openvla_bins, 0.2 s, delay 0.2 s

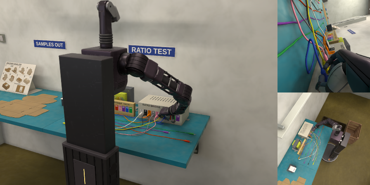R 174 182 1721, 6 60 80, -88 -34 32, 8, tips 15 25 90, 15 54 91, 5 36 62, -7 34 55, -21 33 54. Base. Camera 724, 0 -95 -30

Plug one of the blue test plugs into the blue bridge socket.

128 128 128 128 128 128 26 128 128 128 128 128 128 128 128 128 128 128 128 129 128 126 128 128 128
